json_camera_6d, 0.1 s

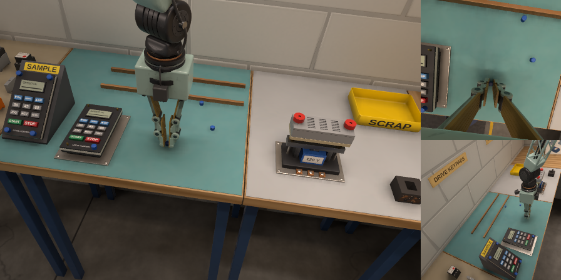R -116 -7 911, -7 71 70, 99 13 -4, 12. Camera 669, 6 -71 -70
{"arm": {"position": [-0.116, -0.007, 0.911], "rotation": [0.124, -0.690, 0.713, 0.990, 0.134, -0.042], "gripper": 0.012}}

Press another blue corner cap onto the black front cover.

{"arm": {"position": [-0.118, -0.023, 0.894], "rotation": [0.124, -0.689, 0.714, 0.990, 0.134, -0.042], "gripper": 0.000}}
